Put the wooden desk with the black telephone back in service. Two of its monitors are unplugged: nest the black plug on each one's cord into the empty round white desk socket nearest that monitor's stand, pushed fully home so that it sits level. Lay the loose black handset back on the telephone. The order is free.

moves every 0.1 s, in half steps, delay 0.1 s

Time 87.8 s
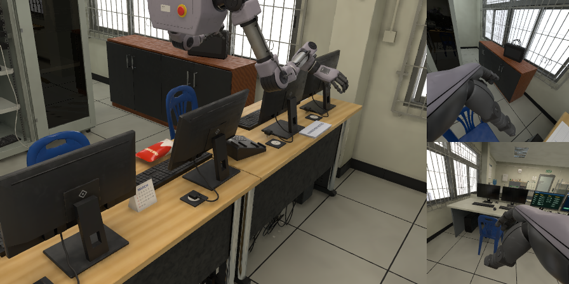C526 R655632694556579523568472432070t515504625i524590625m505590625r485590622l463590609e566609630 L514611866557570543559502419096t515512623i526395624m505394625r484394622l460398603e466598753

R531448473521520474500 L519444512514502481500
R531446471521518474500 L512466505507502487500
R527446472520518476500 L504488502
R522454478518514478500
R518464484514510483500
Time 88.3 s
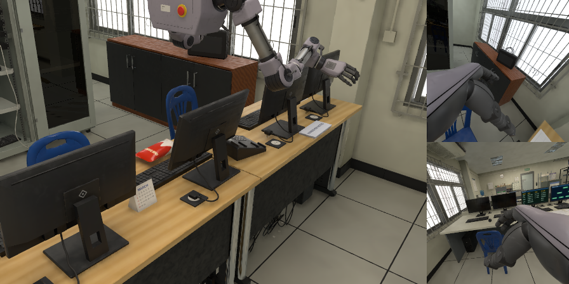C526 R664617686577558526548473416071t515504625i524590625m505590625r485590622l463590609e571607626 L517600868566559547558500418096t515512623i526395624m505394625r484394622l460398603e467597755

R509478489507506489500 L500500500
R505490494
hold
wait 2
B500499502
B499497508
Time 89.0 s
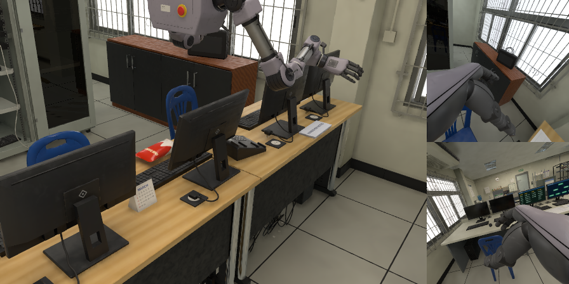C526 R665614685581553525544474414071t515504625i524590625m505590625r485590622l463590609e571606625 L517600868566559547558500418096t515512623i526395624m505394625r484394622l460398603e467597755

B497494517
B495491527
B494489535
B493486544
B493483551
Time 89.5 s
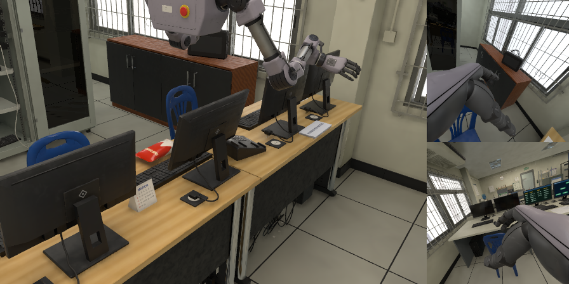C526 R664614697578553532551474418071t515504625i524590625m505590625r485590622l463590609e577606631 L501600867562559552564500423096t515512623i526395624m505394625r484394622l460398603e459597748

B492480559
B491478564
R500500500502500500500 B489476570
B489475575
B489474580
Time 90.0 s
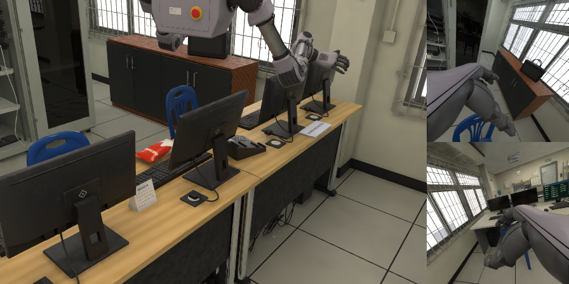C526 R658614728569553549568474432071t515504625i524590625m505590625r485590622l463590609e588606645 L460600857548559565580500440096t515512623i526395624m505394625r484394622l460398603e446597731

B488472583
B488471584
R500500498 B488471585
B488472585
B488472584
